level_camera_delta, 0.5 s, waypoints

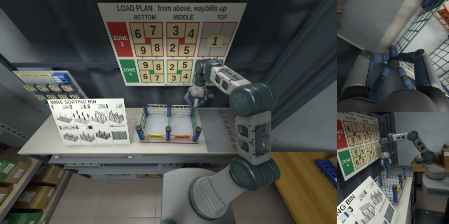R 177 540 538, 0 100 0, -98 0 17, 37, tips 0 -27 157, 29 0 156, 0 29 157, -27 0 156. Base. Camera 1552, 0 76 65, 100 0 0

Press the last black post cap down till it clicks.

R500470495500501500520t500485500i514500501m500513500r485500501 B500500500
